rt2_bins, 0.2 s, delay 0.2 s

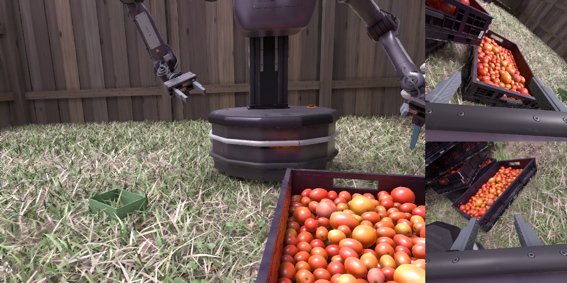R 244 -282 340, 73 57 -37, 47 -82 -34, 57. L 330 406 241, 85 -48 -22, -36 -83 43, 110. Camera 1195 -154 366, -98 -8 -19, -7 100 -4

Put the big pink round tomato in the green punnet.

0 154 153 129 119 146 118 121 128 128 128 128 128 128 0
